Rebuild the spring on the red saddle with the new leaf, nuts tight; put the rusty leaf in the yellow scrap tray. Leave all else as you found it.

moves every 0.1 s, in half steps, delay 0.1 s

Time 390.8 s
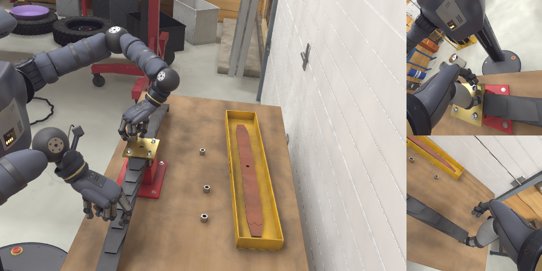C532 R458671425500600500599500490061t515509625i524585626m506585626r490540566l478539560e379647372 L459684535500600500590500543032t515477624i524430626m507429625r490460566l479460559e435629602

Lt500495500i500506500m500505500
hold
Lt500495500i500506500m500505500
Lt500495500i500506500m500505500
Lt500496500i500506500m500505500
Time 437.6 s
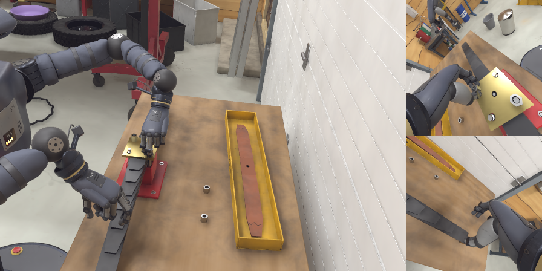C532 R458670425500600500599500490061t515509625i524585626m506585626r490540566l478539560e379647372 L473684516501600500524499597010t517465624i524440625m506439625r490457556l478458551e437636602

L501500497501520502500
hold
L500500496500506500500t495474489
hold
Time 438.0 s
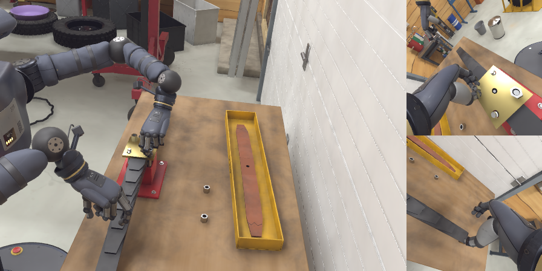C532 R458671425500600500599500490061t515509625i524585626m506585626r490540566l478539560e379647372 L473684516501600501534499594010t517465624i524440625m506439625r490457556l478458551e438637600

hold
L501500497500508500500
L501500497500516500500
L500500496500520500500e512500478
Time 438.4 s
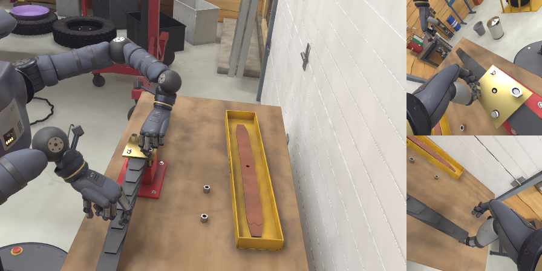C532 R458670425500600500599500490061t515509625i524585626m506585626r490540566l478539560e379647372 L473684516501600500538499592011t516465624i524440625m506439625r490457556l478458551e439638599

L500500496501522502500
L500500496501522502500
L500500496500522500500
L500500496500522500500
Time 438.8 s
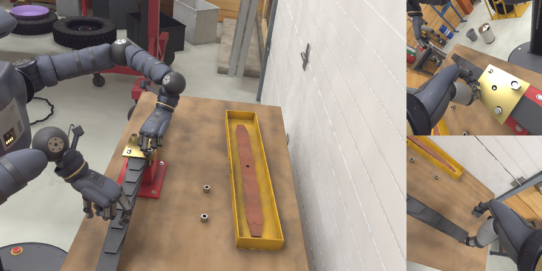C532 R458671425500600500600500490061t515509625i524585626m506585626r490540566l478539560e379647372 L473684516501600500552499586011t516465624i524440625m506439625r490457556l478458551e440638595

L500500496500522500500
L500500496500522500500t495474488
L500500496500522500500
L500500496501520502500e505496479
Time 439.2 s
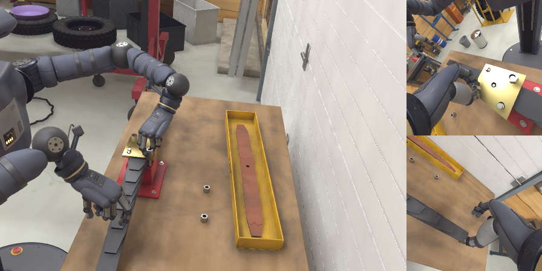C532 R458670425500600500599500490061t515509625i524585626m506585626r490540566l478539560e379647372 L474684516501600500564499577011t516465624i524440625m506439625r490457556l478458551e442640591

L500500496501520502500
L498500496500522500500
L498500496500522500500
L498498496500514500500
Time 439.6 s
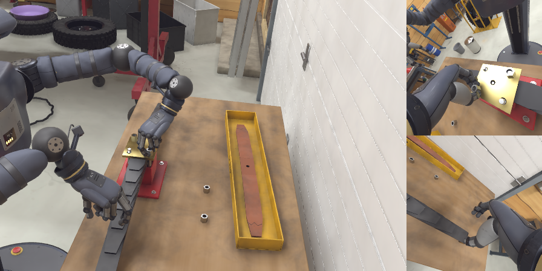C532 R458671425500600500599500490061t515509625i524585626m506585626r490540566l478539560e379647372 L474684516501600500574500567011t516465624i524440625m506439625r490457556l478458551e443639588

hold
Lt494474489
hold
L498500496500504500500
L498500496500510500500
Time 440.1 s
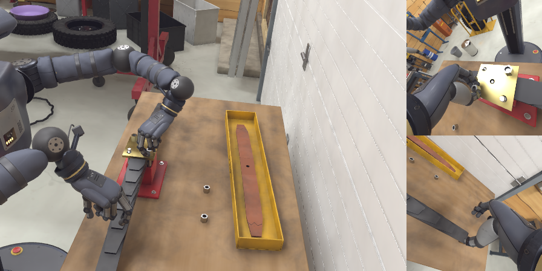C532 R458671425500600500599500490061t515509625i524585626m506585626r490540566l478539560e379647372 L474684516501600500577500564011t516465624i524440625m506439625r490457556l478458551e443640587

L498498496501518502500
L500500496501522502500
L500500496500522500500
L498500496500522500500t493473488i498511496
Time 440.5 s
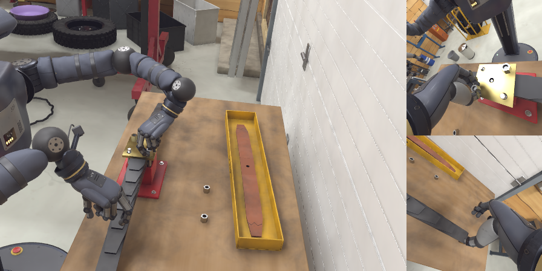C532 R458671425500600500599500490061t515509625i524585626m506585626r490540566l478539560e379647372 L474684516500600500583500555011t516466624i524440625m506439625r490457556l478458551e445640583

L498500496502522499500
L498500496502522499500e505492475
L496500497500522500500
L498498501500522500500t506477491i497513495
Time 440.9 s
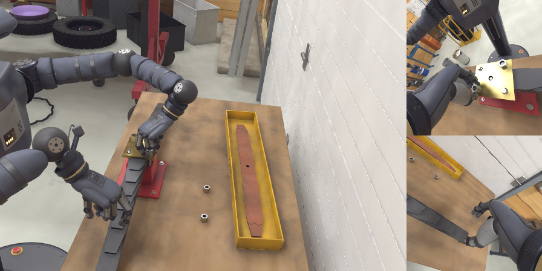C532 R458671425500600500599500490061t515509625i524585626m506585626r490540566l478539560e379647372 L473684514501600499592500540000t502454619i525441625m506444623r490457556l478458551e446640579

L500498504502522499500t515484494m499508497
L503500505502520499500t515489497i497512496
R502500504 L505502509500520500500
L506502508500520500500t513490497i497512496m500511495
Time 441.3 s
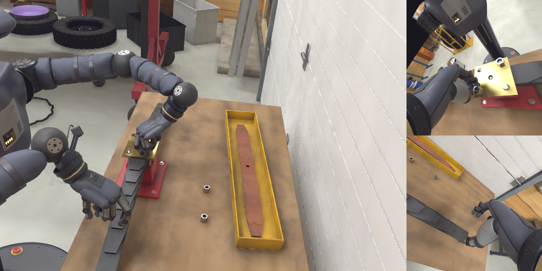C532 R457670425500600500599500490061t515509625i524585626m506585626r490540566l478539560e379647372 L473684514501600499596499527000t504447617i524443624m506442624r490457556l478458551e446640575

L506502508502518499500
L505502506502512499500i498513495
Lt512490496m498514493
L508504507i498514495
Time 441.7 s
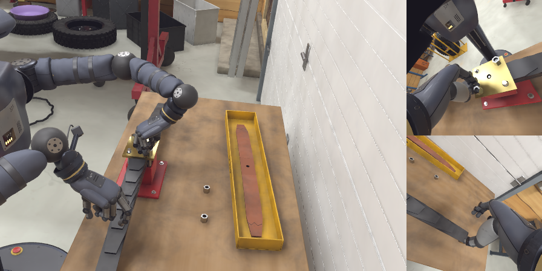C532 R457671425500600500599500490061t515509625i524585626m506585626r490540566l478539560e379647373 L472684514501600499599500516000t506446617i524443625m508441625r490457556l478458551e447640573

Li497513495
Lm498514493
R503500501 Lt510500501i498506498m498507496r500501502l500501501
Lt509520506i500493500m499495499r500502506l500501503
Lt507533507i501484500m500486499r500502505l501503506
Lt507537507i501483500m500487500r500501507l501502507
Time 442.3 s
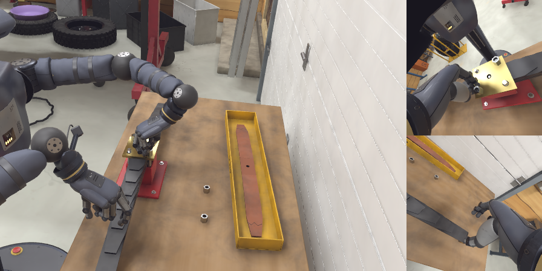C532 R457670425500600500599500490061t515509625i524585626m506585626r490540566l478539560e379647372 L472684514501600499599500516000t507449617i524437625m507435625r490459561l478460554e447640572

Lt510540507i500488500r500501505
L508506512501498502500t514531502i499496500r500501503
Lt505507501r500500502
L496498497t499495500r500500501
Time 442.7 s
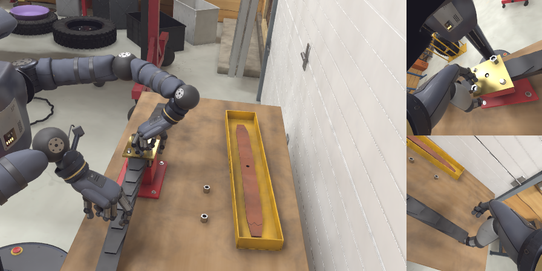C532 R458671426500600500600500490061t515509625i524585626m506585626r490540566l478539560e379647372 L474685516500600499599500517049t518490624i524426625m507426625r490460565l479461559e447640572

Lt497490501
Lt498493500
hold
hold
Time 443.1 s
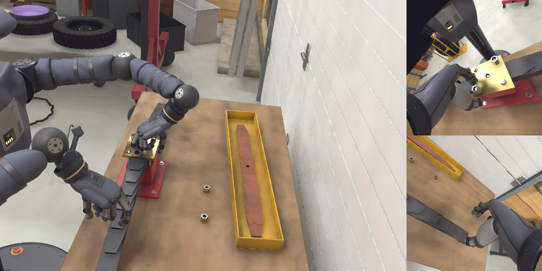C532 R458671425500600500599500490061t515509625i524585626m506585626r490540566l478539560e379647372 L474684515500600500599500517040t515481625i523426625m507426625r490460566l479461559e447640572

Lt500496500i500503500m500503500
Li500501500m500503499
Lt501487498i500506499m499507498r500500498l500499499
Lt500498500i500501500m500502500r500500499l500500501
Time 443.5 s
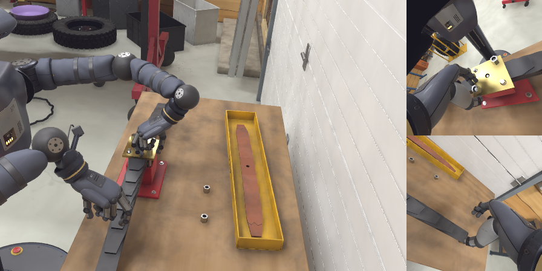C532 R458671425500600500599500490061t515509625i524585626m506585626r490540566l478539560e379647372 L473684515500600500599500517034t516477624i523428625m507429625r490460566l479461559e447640572

Lt500489497i500506499m500506499r500500498l500500499
Lt499505501i500499501m500498501r500500501l500500501
hold
Lm500496501
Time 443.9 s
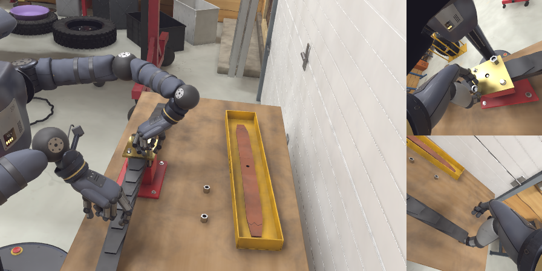C532 R458671425500600500599500490061t515509625i524585626m506585626r490540566l478539560e379647372 L474684515500600500599500517025t515472624i523431625m506432625r490460565l478461559e447640572

hold
hold
L500498500500484500500
L501498502500464500500e496496531
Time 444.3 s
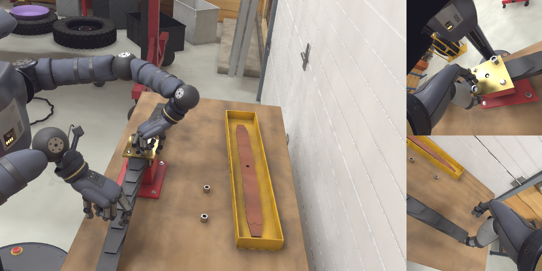C532 R458671425500600500599500490061t515509625i524585626m506585626r490540566l478539560e379647372 L474684515501600500598500521032t515477625i523429626m506430625r490460566l478461560e447640573

L499500503500442500500
L499500503500428500500e485494568
L499500503498430501500
L500498500498444501500
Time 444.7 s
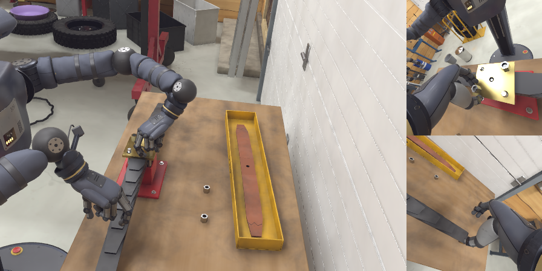C532 R458671425500600500599500490061t515509625i524585626m506585626r490540566l478539560e379647372 L474684515500600500578499562032t515477625i523429626m506430625r490460566l478461560e444639586

L499498498498468501500
R500500500 L500498500500488500500
L500500500
hold
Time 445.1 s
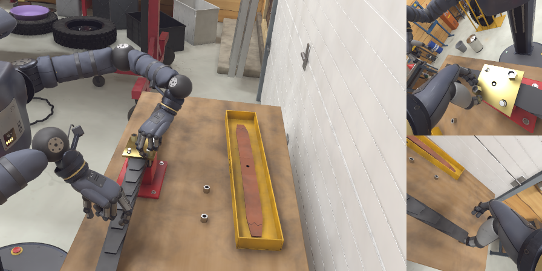C532 R458671425500600500599500490061t515509625i524585626m506585626r490540566l478539560e379647372 L474684515500600500568500573032t515477625i523429626m506430625r490460566l478461560e443639590

Lt500494500i500505500m500504500
Li500506500m500505500
Lt500494500i500506500m500505500
Lt500495500i500506500m500505500
Lt500495500i500506500m500505500
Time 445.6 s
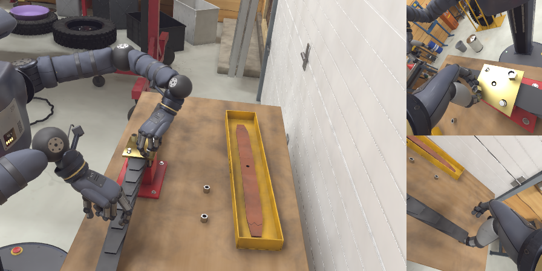C532 R458671425500600500599500490061t515509625i524585626m506585626r490540566l478539560e379647372 L474684515500600500568500573020t515471625i523435626m506435625r490460566l478461560e443639590

Lt500495500i500506500m500505500
Lt500500499i500501500m500505500
Lt500493498i500505499m500503499
Lt502481493i498510496m499508496r500500498l501500498
Lt502475491i498513495m499510495r500500497
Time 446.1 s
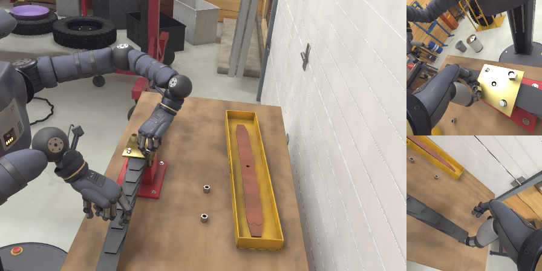C532 R458671425500600500599500490061t515509625i524585626m506585626r490540566l478539560e379647372 L473684515500600500568500573014t515469624i524440626m506439626r490460566l478461560e443639590

L500500500500502500500l501500497
L500498500500510500500m500510495r500500497
L500498500500524500500r500500497l501500497
L500500500500544500500r500500497e512498458
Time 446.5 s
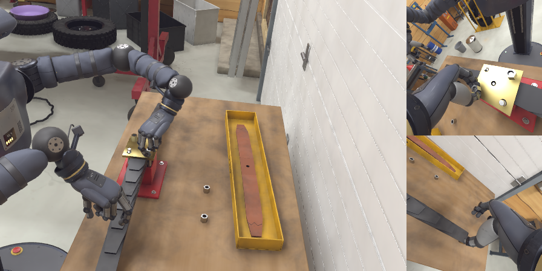C532 R458671425500600500599500490061t515509625i524585626m506585626r490540566l478539560e379647372 L474684515500600500572500569011t516466624i524441625m506440625r490460562l479461557e443640588

L499500498500560500500t501475490i497513495m499512494r500500497l500500498
L499500498500566500500t500472488i497515494m499513494r500499497l500500498
L500500500500564500500t499469486i497517493l500500498e513500437
L500498500500552500500t497469486r500499498l500499498
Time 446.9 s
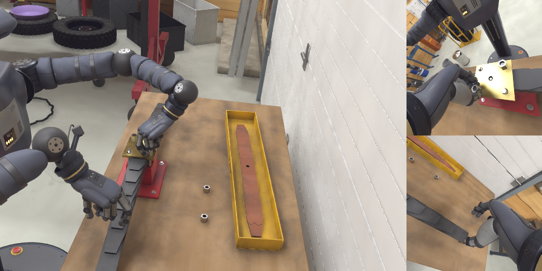C532 R458671425500600500599500490061t515509625i524585626m506585626r490540566l478539560e379647372 L474684515500600499594500534010t521466624i524440626m505442624r490460559l479461554e446640576

L500498500502536499500t495470486
L498500501502518499500t493471486r500499499l500499499
L497500499500506500500
Lt492472487i495518493m501512494r499499499l500499499
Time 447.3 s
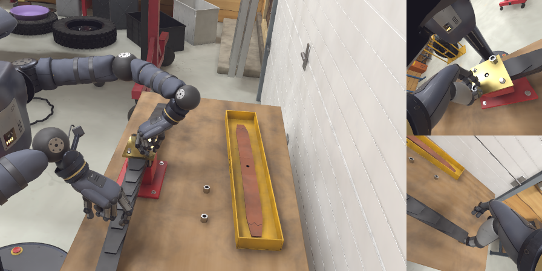C532 R458671425500600500599500490061t515509625i524585626m506585626r490540566l478539560e379647372 L474684515500600499599500513008t522464624i526440626m504442624r490459557l478459552e447640571

hold
L496500500502500499500t494479491i496513495m501509495r500499499
Lt497492498i499504499m501503499r501500500
Lt500501500i500499500m500499500l500501501
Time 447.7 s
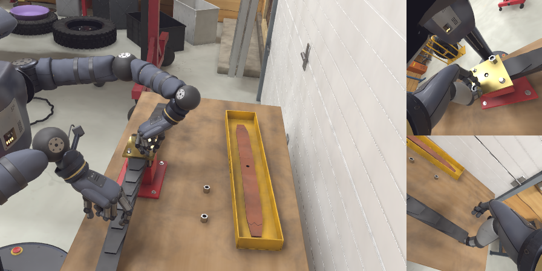C532 R458671425500600500599500490061t515509625i524585626m506585626r490540566l478539560e379647372 L474684515500600499599500512009t522465624i526440626m504442624r491458556l478459551e447640571

Lt500502500i500498500m500497500
Lt500502500i500496500m500496500
L500500500t499503499i500495500m500496500
Lt496509500i499491500m501489501r499500503l500500502
